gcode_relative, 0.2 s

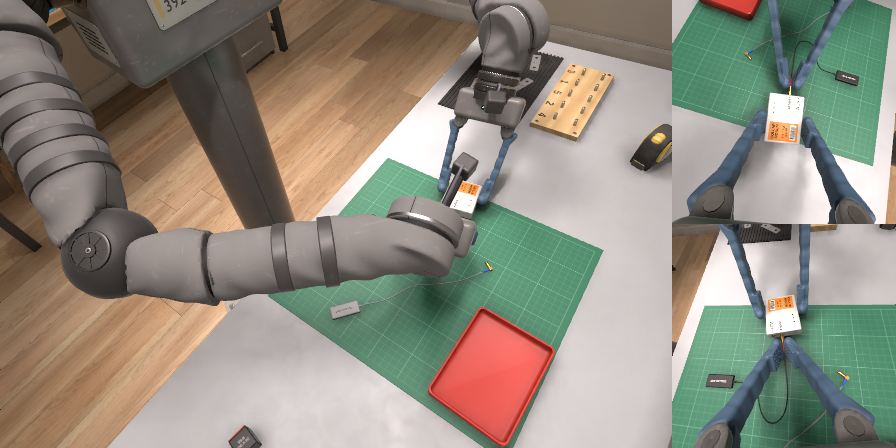R 541 47 24, -18 64 -75, 96 27 1, 2. L 524 124 26, 13 -54 -83, -97 -24 0, 54. Camera 718 -331 594, -46 37 -81, 74 66 -12

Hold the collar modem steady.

T1 G91 G1 X0.2 Y0.5 Z-1.0 A0.0 B0.0 C0.0 S0.0
T2 G91 G1 X0.0 Y0.0 Z0.0 A0.0 B0.0 C0.0 S43.8
